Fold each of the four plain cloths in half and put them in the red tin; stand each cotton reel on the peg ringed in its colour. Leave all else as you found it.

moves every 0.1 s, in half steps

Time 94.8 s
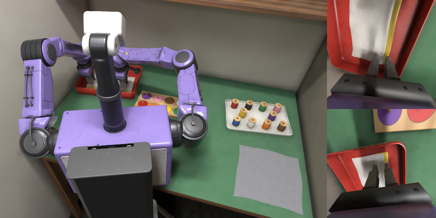C545 R452711507502598521487521403020e524642458 L408711513503598521487521403019e398614430

R515452483493498500500 L512450478491498501500e500478481
R520456475487496502507 L518454469487496502507
R525462469484496501500 L521462462484496501500
R529470464482494502507 L523472459484494501507
R532476462484494501500 L525478455484496501500
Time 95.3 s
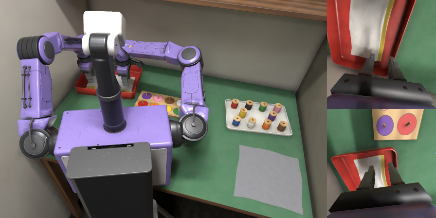C545 R457702502501599512490512401039e530637457 L411702507502599512490512401039e400609425

R531482460484496501505 L527484454485496503505
R529490464486496500500 L525488457487496502500
R525494469488496500500 L520494465487496502500
R521496477490498499500 L516496473
R516498480493498500500 L513498480493498500500
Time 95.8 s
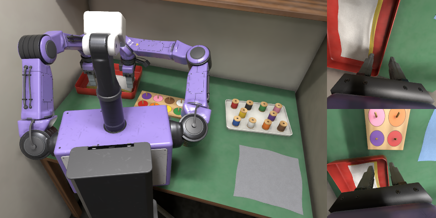C545 R463699495500600503493503400044e537635455 L417699498500600503493503400044e403606423

R510498486 L509500485496498501500
R506500491497498499500
R503500498497500499500 L502500496497500499500
hold
hold
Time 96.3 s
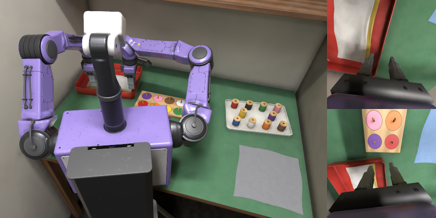C545 R464699493500600500494500400044e538635455 L418699496500600500494500400044e404606422

hold
hold
B497500499
B489500495
B477500490
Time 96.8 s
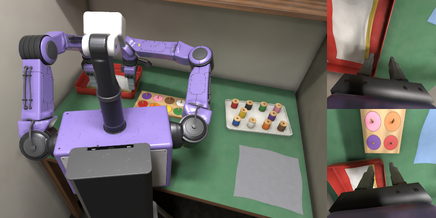C545 R465700491501600499493499400044e539635453 L419700495501600500493500400044e404606421

B465501484
B454501479
B444501476
B437501474
B432502471
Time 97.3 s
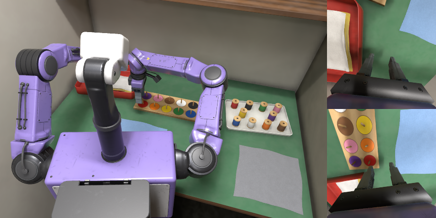C545 R477699464500600500485500401044e547635424 L431699471500600500485500401044e410606402

R501498497 L501498497 B430502469
B430502470
B433502472
B437502473
B444501477
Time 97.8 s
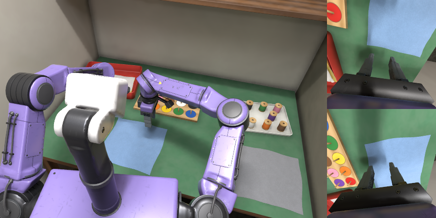C545 R490699428500600500475500403044e555635381 L445699440500600500475500403044e417606373

B454501481
R498500504 L497502502 B465501485
R499502506 B477500490
L499504506 B489500497
hold
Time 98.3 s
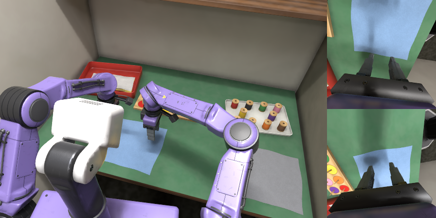C545 R493699414500600500471500404044e557635361 L448699427500600500471500404044e418606359

hold
hold
hold
hold
hold
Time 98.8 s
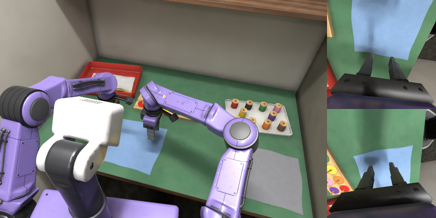C545 R493699414500600500471500404044e557635361 L449699428500600500471500404044e418606359

hold
hold
hold
hold
R499506498 L499506498
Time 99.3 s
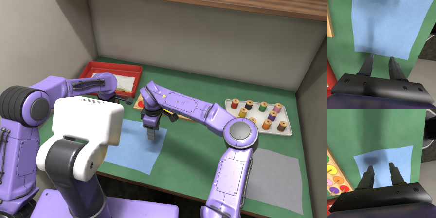C545 R493699414500600500471500404044e557635361 L449699428500600500471500404044e418606359

R499514498 L499514498
R501526497 L499526496
R501536497 L499536496
R499550496 L501550494
R498562494 L498560494
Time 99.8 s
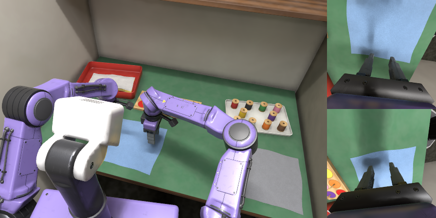C545 R493706414501600500471500404044e557638362 L449706427500600500471500404044e419608361

R498568494 L498568494
R499568496 L499568496
R499558498501500502500 L501560497
R499548498 L501548497
R499532498 L499532498
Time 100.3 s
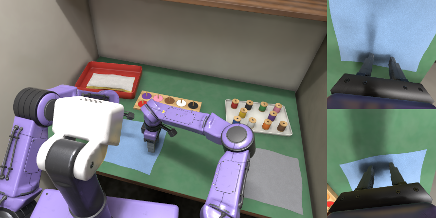C545 R493720413500600500471500404044e558645364 L449720426500600500471500404044e422613365

R499520498 L500520500
R499510498
hold
L500500500
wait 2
R500500500 L500502500
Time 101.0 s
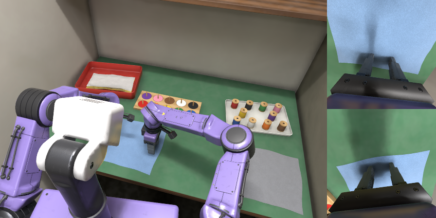C545 R493722413500600500471500404044e558646364 L449722426500600500471500404044e422614366

R500502500 L500504500
R500504500 L500506500
R500504500 L500506500
L500506500
R500502500 L499508498
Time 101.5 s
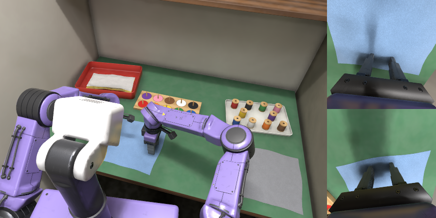C545 R493722413500600500471500404044e558647364 L449723427500600500471500404044e422615367

R500504500 L499510498
hold
hold
R500504500 L500508500
R500504500500500500496 L500508500500500500496
hold
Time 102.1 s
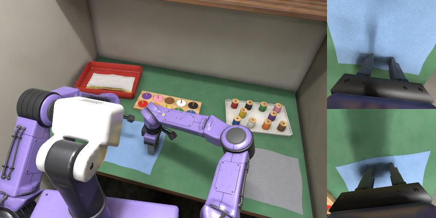C545 R493722413500600500471500404041e558647364 L449723426500600500471500404041e423615367

R501506502
hold
R501506502500500500495 L500506500500500500495
hold
R499504503
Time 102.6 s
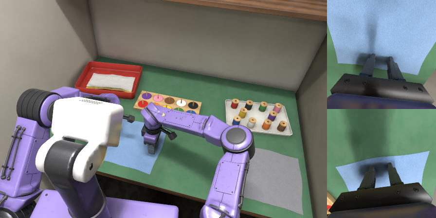C545 R493722413500600500471500404036e558647364 L448723426500600500471500404036e423615367

L501508502
R499506503500500500496 L501508502500500500495
hold
L501506502
hold
R501504502500500500495 L501508502499500498496
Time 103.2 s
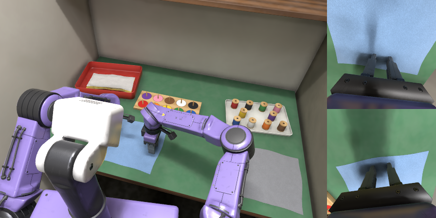C545 R493722413500600500471500404033e558647364 L449723426500600500471500404032e423615367

hold
R501506502
L501506502500500500500
R501506502500500500496 L499506503500500500495
hold
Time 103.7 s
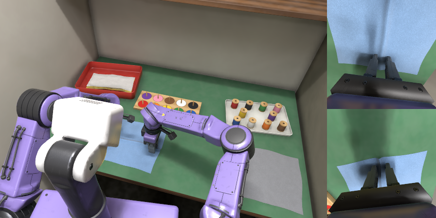C545 R493722413500600500471500404025e558647364 L449723426500600500471500404024e423615367

L498508501
hold
R502506503500500500495 L500508500500500500495
hold
hold
L499506503
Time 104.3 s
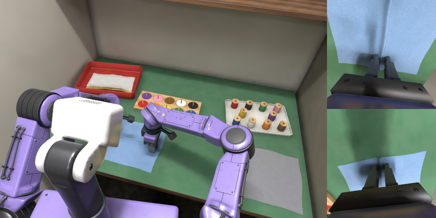C545 R493722413500600500471500404021e558647364 L449723426500600500471500404020e423615367

R501506502500500500495 L499508503500500500495
hold
hold
hold
R501506504500500500496 L501506502500500500496
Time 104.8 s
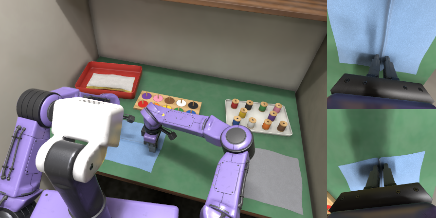C545 R493722413500600500471500404016e558647364 L448723426500600500471500404016e423615367

hold
L501508502
hold
R501506502500500500497 L501508502499500498496
R501506502500500500505
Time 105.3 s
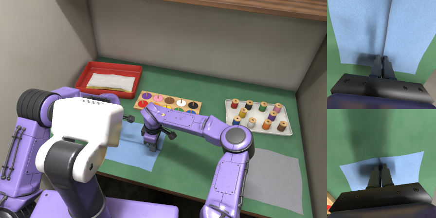C545 R493722413500600500471500404010e558647364 L449723426500600500471500404009e423615367

hold
R502506503500500500490 L499508503500500500500
R502506503500500500497 L499508503500500500497
R501506502500500500505
L501508502500500500504
